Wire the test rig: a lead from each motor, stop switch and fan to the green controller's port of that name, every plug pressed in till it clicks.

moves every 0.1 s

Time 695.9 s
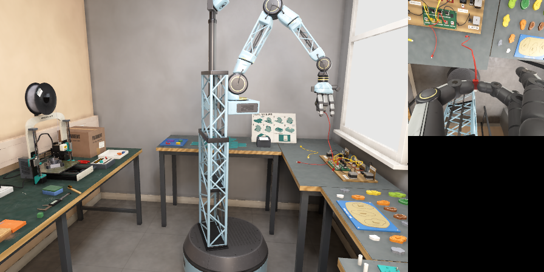C512 R673557663499600493488493401005t500484657i530594676m500512660r470595676e606401706

R467519499498532501500
R467521499498530500500
R469519499498525500500
R474515499498518501500
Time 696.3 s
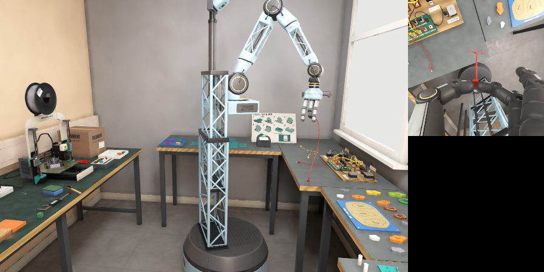C512 R659565663495600492446491416005t500484657i530594676m500512660r470595676e608402709

R486508500499509501500
R496503500
hold
hold
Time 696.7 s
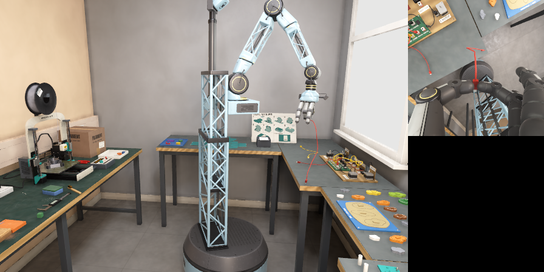C512 R655568662494599492440490421005t500484657i530594676m500512660r470595676e609403710

hold
R508501512
R516502523
R522503532500500500500
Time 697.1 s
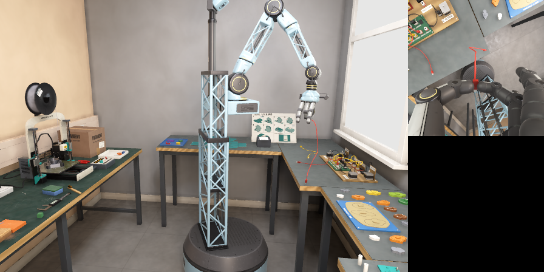C512 R659568667494599492440489421005t500484657i530594676m500512660r470595676e610403712

R524503535
R524504535500501499500
R524506535501501499500
R525512533
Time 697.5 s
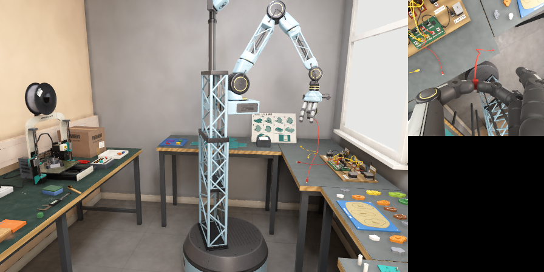C512 R669570682494599491439490422005t500484657i530594676m500512660r470595676e614406720

R526518529501501500500
R525526521501501499500
R523532514501501499500e532521501
R518537506501501499500
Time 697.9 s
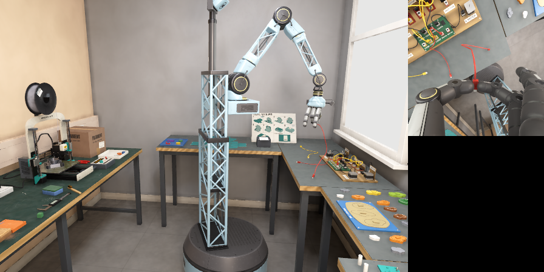C512 R679581692494600492438490422005t500484657i530594676m500512660r470595676e627414725

R515540501
R510542500501501499500
R507542501
R503543501501501498500
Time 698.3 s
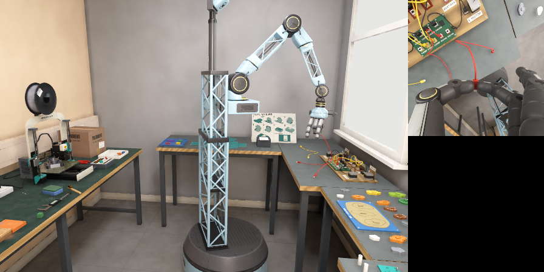C512 R684599693494600493437491423005t500484657i530594676m500512660r470595676e641426723

R501543501501501498500
R497543501
R494542503500501499500
R491542506500502499500
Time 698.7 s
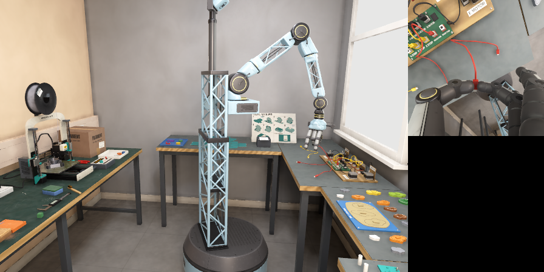C512 R684617694495600494435492424005t500484657i530594676m500512660r470595676e653439719

R489541507
R487540508501501499500
R485539510
R483538512
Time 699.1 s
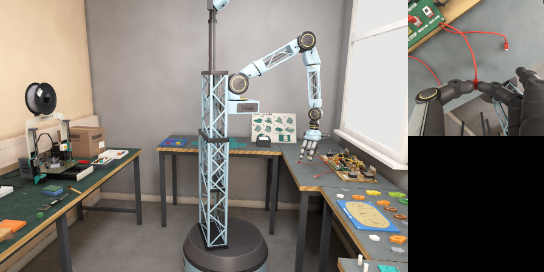C512 R678635698496600495434494425005t500484657i530594676m500512660r470595676e662452714

R482537513500501499500
R482537513
R484537511501501500500
R489535507
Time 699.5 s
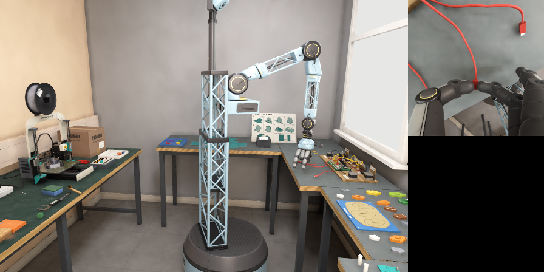C512 R671651703496600495433494426005t500484657i530594676m500512660r470595676e669466710

R494529503t500506496m500492497
R498517501t500502499m500497499
Rt500499500m500500499
Rm500500499
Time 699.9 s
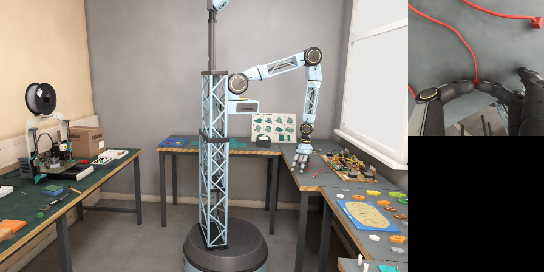C512 R669658704495600494433492426005t500484657i530597675m500513660r470598675e672473713

Rt500498501m500501500
Rt500498501m500501500
Rt500496500m500504500
Rt500493501i500505498m500507500r500505497
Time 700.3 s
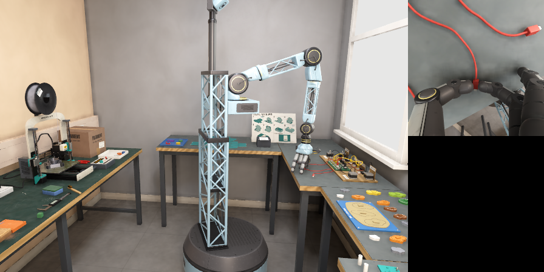C512 R669658704495600493433491426009t500482657i530597675m500515660r470598675e672473714

Rt500495500i500514493r500513492
Ri500517490r500522486
Rt500500501i500524483m500501500
Rt500500501i500519485r500511492
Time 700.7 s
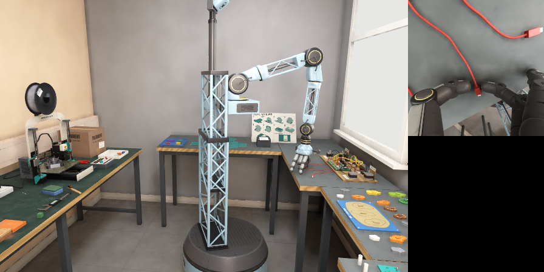C512 R669659704496600495433493426019t500478657i530615664m500520660r470617663e672474710

R500499500501500499500i500511491r500507495
R500495501t500500501i500502498r500505496
R500490500i500499501
R500482500
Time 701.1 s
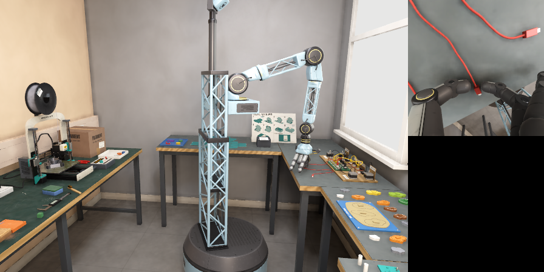C512 R669657704496600496433494426019t500478658i530625656m500520660r470623659e671472708

R500477500r500503497
R500476500
R500480500
R500488500
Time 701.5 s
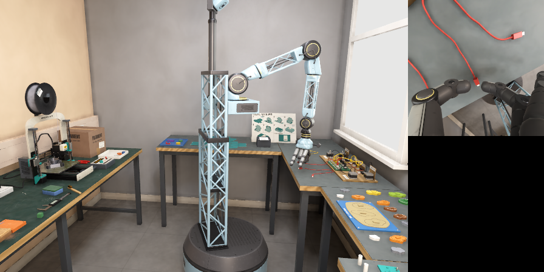C512 R669648704497600496433495426019t500478658i530625657m500520660r470622660e668463710

hold
hold
hold
R500499500499491501500t500502500m500498500r500503497
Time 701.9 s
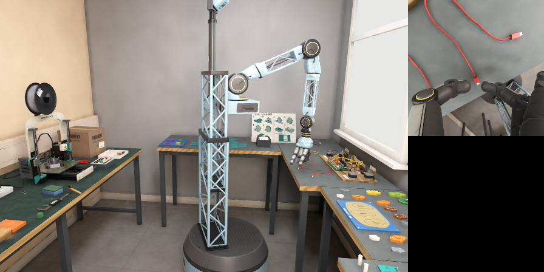C512 R669647704496600496434494425019t500478658i530625657m500520660r470622660e667462710

R501497500498482502500t500501500m500499500
R501496501497474503500t500503498i500497502m500495498r500501499
R501496501496468504500t500502500i500500499m500498500r500503497
R501496501496465505500t500502499i500499501m500496499r500503498
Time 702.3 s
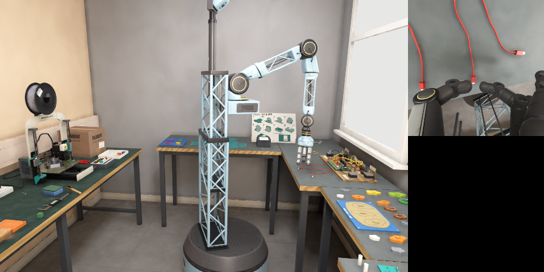C512 R670645704495599489471488405013t500480657i530623658m500517659r470621661e666461722

R501496501496465506500t500500501i500502498m500500501r500504496
R501496501497465507500t500501500i500501500m500498500r500503497
R501496501497465508500m500501501r500502498
R501497500498465509500e496502522
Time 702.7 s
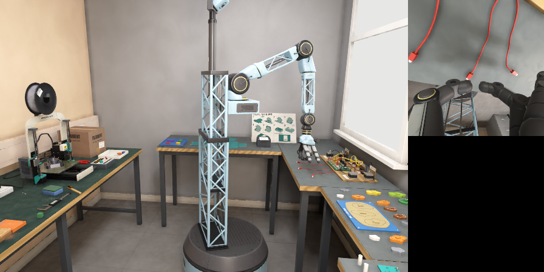C512 R670644704492598482524484404012t500481658i530625657m500516660r470624657e664462735

R501497500498466510500
R501497500499466510500
R501497501500466511500e499499503
R501497501502466511500
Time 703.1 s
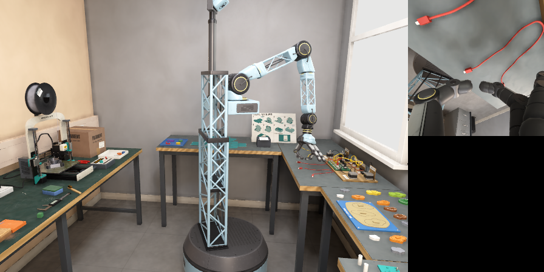C512 R670642704487596476571492430012t500481658i530625657m500517660r470624657e663462739

R501496500503466512500
R500496500503467513500
R501497501504467513500
R501497501506467513500
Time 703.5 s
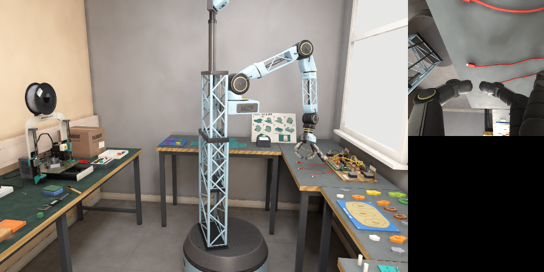C512 R671641705482595474596511474012t500481658i530625657m500517660r470624657e664461734

R501496499507468513500
R501496499508469513500
R501497500510469514500
R501499499512469514500
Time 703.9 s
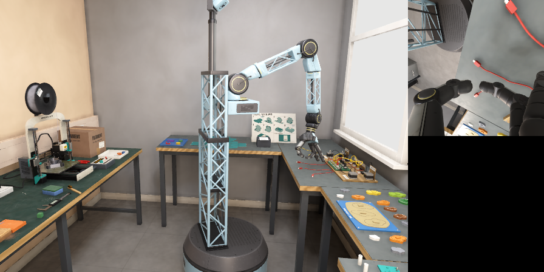C512 R671639705475594476592531523012t500481658i530625657m500517660r470624657e666460718

R501502498514470514500
R501504499516473513500
R501505499517476512500
R501505499518479511500
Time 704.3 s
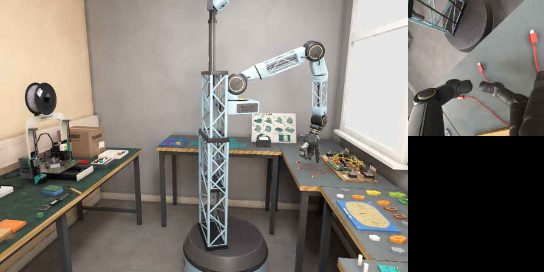C512 R671641704465593485568536564012t500481658i530625657m500517660r470624657e667465694

R500505499519482510500
R500506499519484509500
R500507498521487508500e492530442
R500507498523489509500
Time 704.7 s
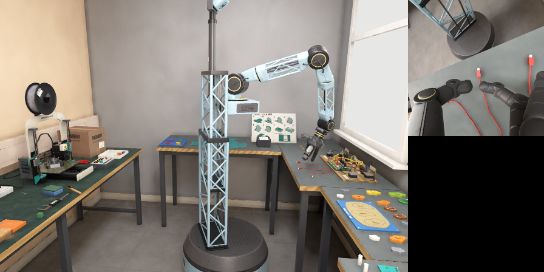C512 R671643704454589503546521586012t500481658i530625657m500517660r470624657e665476669

R500508498525492509500e487542442
R501510497527496510500e487546450
R501512498527499510500e491547464
R501516499520501507500e496539480
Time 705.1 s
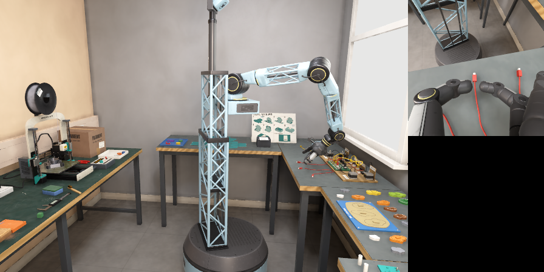C512 R671647704442575531539493592012t500481658i530625657m500517660r470624657e661495649

R500518500511502505500e499532490
R499511501505501503500e500519496
Re500506499
R500500500
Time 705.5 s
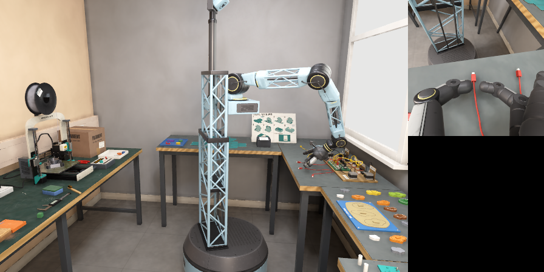C512 R671651704439571537541488591012t500481658i530625657m500517660r470624657e661503646

hold
R499503500
R495510501
R491517502
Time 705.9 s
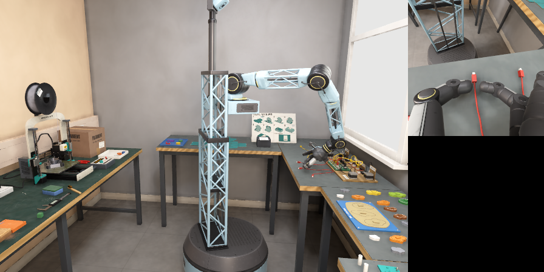C512 R670654705440571537541488591012t500481658i530625657m500517660r470624657e661505646

R491518503
R495515502
R498508501
hold
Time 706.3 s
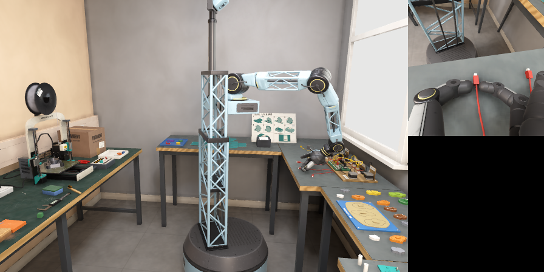C512 R668658705440571537541488591012t500482657i530625657m500517660r470625656e661509646

R500502501t500499501
Rt500499502
hold
R500501500r500499501
R500500501t500500502m500498500
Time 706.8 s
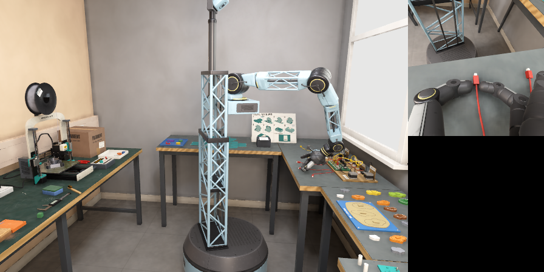C512 R668658705440571537541488591012t500482657i530625657m500517660r470625656e661509647

Rt500504501m500495500
hold
Rt500504500m500495500
Rt500504500m500495500
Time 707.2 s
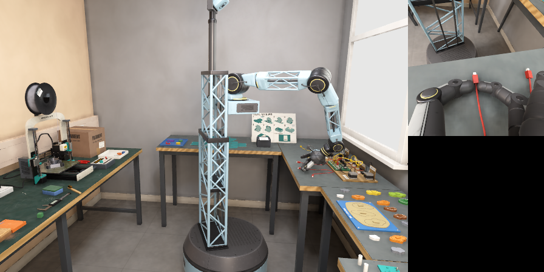C512 R668658705440571537541488591005t500485658i530625657m500513661r470625656e661509647

Rt500503498m500493496r500498502
Rt500510494i500496503m500482489r500493506
Rt500517489i500493506m500472480
Rt500518488i500493506m500470478r500493506
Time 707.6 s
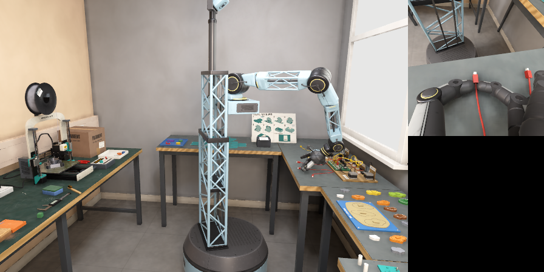C512 R668658705440571537541487590004t500485658i530621660m500512661r470623659e661509646

R499501500499500500500t500519487i500492506r500492506
R499500500i500492506r500492506
R499497500i500492506
R499493500i500492505r500492506
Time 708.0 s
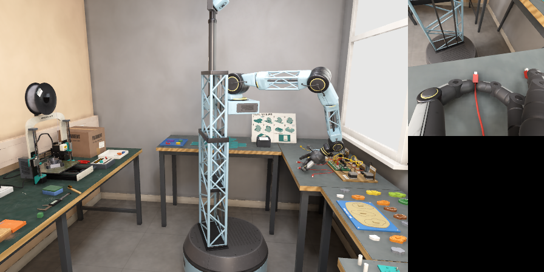C512 R668657705440571537541487590003t500485659i530612667m500511661r470619662e661508646

R500487500t500520486i500493505r500492506
R500484500t500518488i500495503m500472481r500492505
R500489500t500515490i500494503m500477485r500492505
Rt500512492i500497502m500482489r500492505
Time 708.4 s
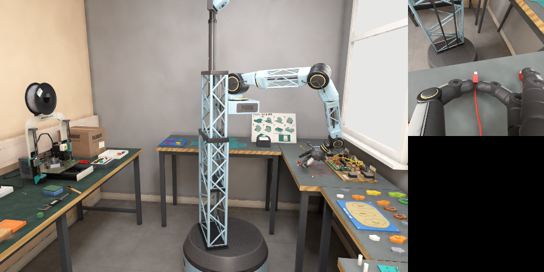C512 R668652705440572536541488591003t500485659i530603673m500511661r470609669e661503646

Rt500511493i500496502m500485491r500492505
Ri500498501r500492505
R501497500i500501499r500491504
R505485502500501496500i500500499r500494503
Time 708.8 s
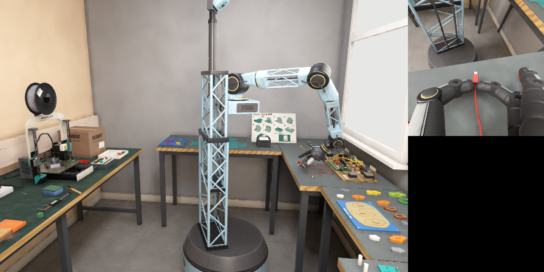C512 R668652705440571536541488591003t500485659i530601674m500511661r470599675e661503646

R510472503500501491500
R515464502499502484500i500497501m500483490r500498501
R520463501499502478500i500495502
R527465497498502473500i500495502e473444488
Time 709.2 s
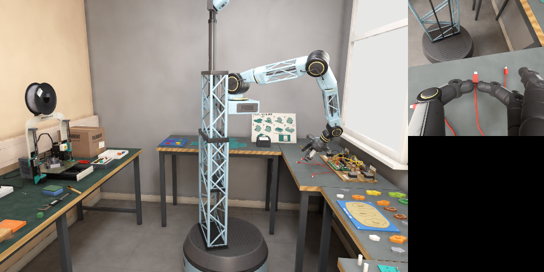C512 R675639706458583537539480590003t500485659i530598675m500511661r470595676e655483644

R532470494498503471500t500513491m500480487e473449491
R535475492497503470500t500515490m500478485e478454499
R537479491496502470500t500517489m500475483e484459508
R539482490495501470500t500519487m500473480e492464518
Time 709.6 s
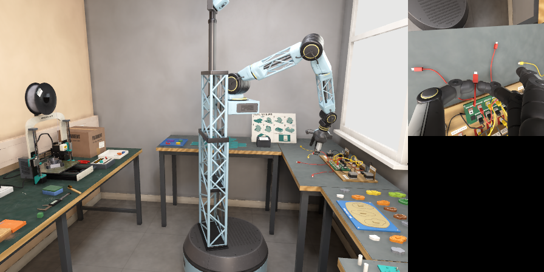C512 R691628703498594534531469590003t500485659i530595676m500511661r470594676e645463643

R540485489494501471500t500520486m500471478
R541488487493501473500
R541492486492501475500
R542494484491501477500e522490553
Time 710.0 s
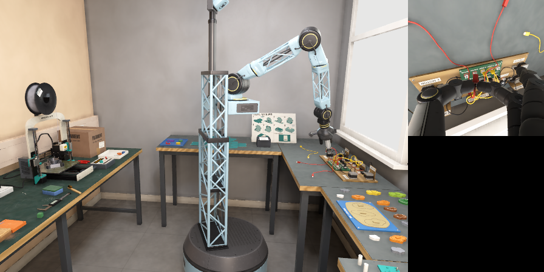C512 R709622698535590525519467592003t500485659i530595676m500511661r470594676e648452659

R542497482490501480500
R541502479488501484500
R541505479488501487500
R541508479488501490500
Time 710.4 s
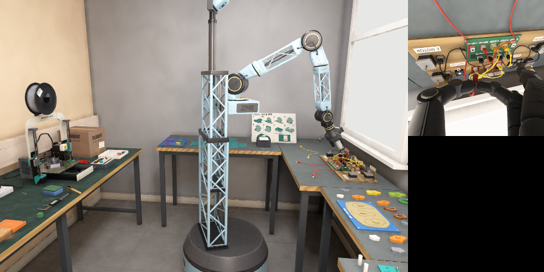C512 R727622690556582513512476596003t500485659i530595676m500511661r470594676e657453676

R540512477488502492500
R539516477488502494500
R536521479488501497500e522531533
R530530483489501499500e522537530
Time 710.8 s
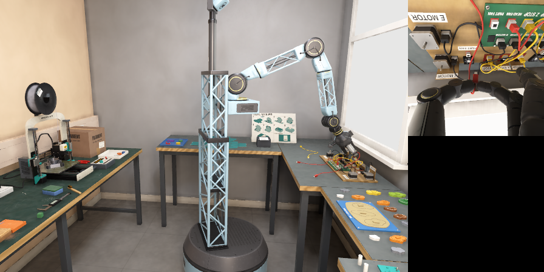C512 R743628680563577500512491599003t500485659i530595676m500511661r470594676e666463689

R522537487491501500500
R512538493
R503533498497501500500
R499520500
